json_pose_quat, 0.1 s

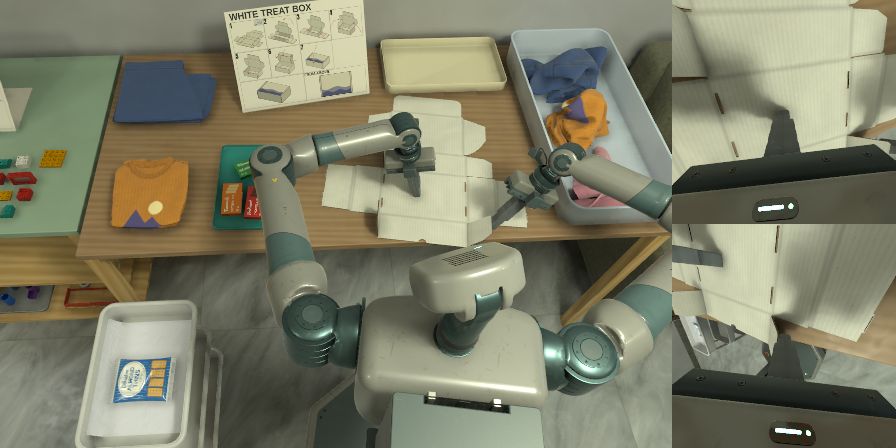R 524 -185 808, -20 45 -87, 0 -89 -46, 0. L 629 20 775, 1 -26 -97, -1 -97 26, 0. Base. Camera -260 169 1981, 53 5 -85, 11 -99 1
{"right": {"position": [0.524, -0.185, 0.808], "rotation": [0.233, -0.967, -0.024, 0.097], "gripper": 0.000}, "left": {"position": [0.629, 0.020, 0.775], "rotation": [0.130, 0.992, -0.003, 0.003], "gripper": 0.000}, "base": [0.000, 0.000, 0.000]}

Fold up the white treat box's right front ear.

{"right": {"position": [0.523, -0.151, 0.821], "rotation": [0.169, -0.985, -0.007, 0.031]}, "left": {"position": [0.628, 0.020, 0.766], "rotation": [0.131, 0.991, -0.002, 0.002]}}
